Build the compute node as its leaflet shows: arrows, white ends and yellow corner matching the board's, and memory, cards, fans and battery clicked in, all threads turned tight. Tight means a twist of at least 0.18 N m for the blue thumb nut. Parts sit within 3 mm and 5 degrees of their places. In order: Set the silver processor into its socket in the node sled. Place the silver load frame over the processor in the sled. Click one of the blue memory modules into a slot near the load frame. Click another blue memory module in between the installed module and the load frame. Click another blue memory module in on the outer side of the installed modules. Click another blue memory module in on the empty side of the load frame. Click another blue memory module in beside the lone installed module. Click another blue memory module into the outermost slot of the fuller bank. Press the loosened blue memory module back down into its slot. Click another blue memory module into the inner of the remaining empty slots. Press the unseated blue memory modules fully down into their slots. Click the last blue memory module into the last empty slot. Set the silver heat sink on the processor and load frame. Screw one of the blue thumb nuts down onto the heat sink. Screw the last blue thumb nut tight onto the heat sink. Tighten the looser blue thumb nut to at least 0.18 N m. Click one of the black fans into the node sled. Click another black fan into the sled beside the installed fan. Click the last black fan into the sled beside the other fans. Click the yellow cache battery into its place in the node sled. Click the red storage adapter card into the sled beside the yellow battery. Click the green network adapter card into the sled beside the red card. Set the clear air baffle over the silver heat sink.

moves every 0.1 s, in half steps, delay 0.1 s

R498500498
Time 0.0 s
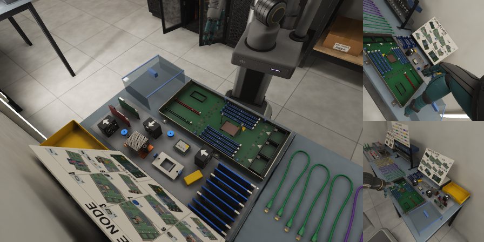C554 R522600420500600500454500411081t513490603i518589604m503590605e599546482

B501502499
B505509497
R500500498 B511518493
B517528490
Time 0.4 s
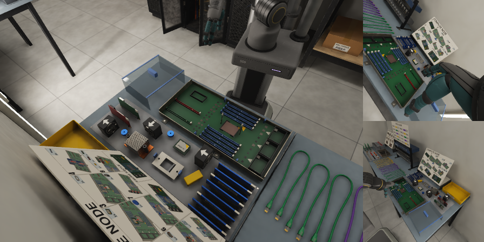C554 R522600419500600500454500411081t513490603i518589604m503590605e600546481

B522536486
B527543484
B531549481
B534554479
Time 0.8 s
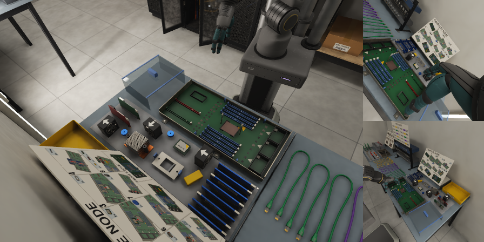C554 R529600406500600500450500413081t513490603i518589604m503590605e608546466

B535557478
B537559477
B538560477
B537559477
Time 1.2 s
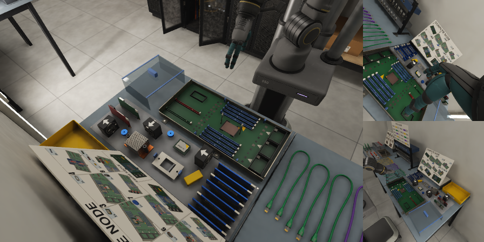C554 R538600386500600500445500417081t513490603i518589604m503590605e620546442

B535557478
B533554479
B530549481
B526542484
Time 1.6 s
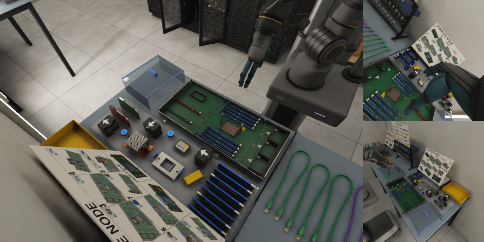C554 R545600365500600500439500420081t513490603i518589604m503590605e631546416

B522534487
B517526490
B511518493
hold
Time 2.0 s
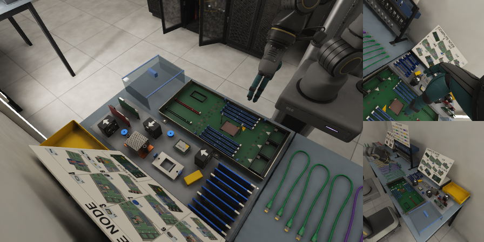C554 R549600353500600500437500423081t513490603i518589604m503590605e637546399

hold
hold
hold
hold
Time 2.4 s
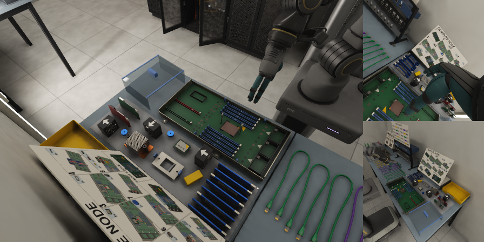C554 R549600353500600500436500423081t513490603i518589604m503590605e638546397

hold
hold
R484512498t500504501i500496501m500496500
R467528494t500510501i500490501m500490500
R438552489t500511501i500488501m500488500
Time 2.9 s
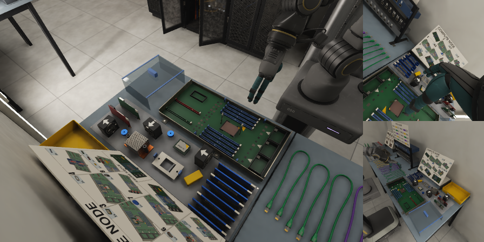C554 R548601353500600500436500423081t513492604i518586605m503587605e637546397

R420568485t500511500i500490500m500488500
R406582485498500500500t500504500i500499500m500499500
R399586483498500502500i500500499m500499500
R395588484t500502500i500500499m500499500
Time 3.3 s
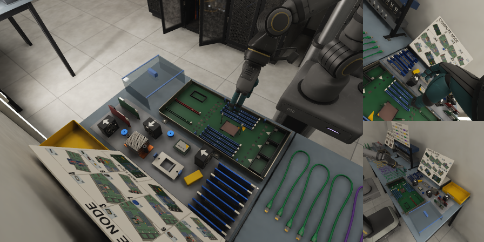C554 R534613350500600500437500423061t513503605i518577606m503577605e623545394

R395588482t500507500i500496500m500496500
R395590484498502502500t500502500i500497500m500498500
R395590484t500502500i500496501m500499500
R397590484t500498500i500499500m500499500
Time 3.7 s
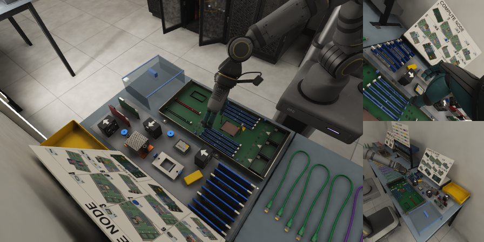C554 R515629348500600499436499423055t513506605i518574605m503575605e601549388

R397588482t500499500i500501500
R399586483498500502500i500501500
R406580485
R432568488
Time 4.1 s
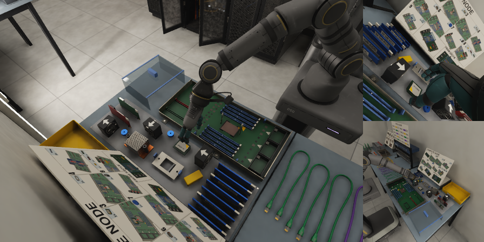C554 R497645345500600499436499423056t513505605i518574605m503574605e582562385

R459554493
R483532496
hold
hold
